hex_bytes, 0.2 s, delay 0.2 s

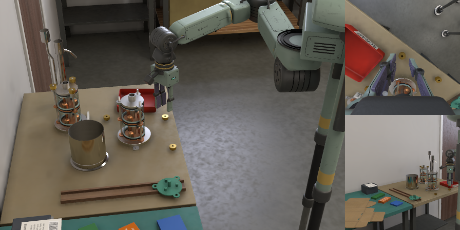R -27 960 1459, 0 100 0, 70 -1 -72, 33. Base. Camera 1026, 0 57 82, 100 0 0

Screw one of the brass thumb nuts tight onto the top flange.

8017FC81C800800800BA8800800800
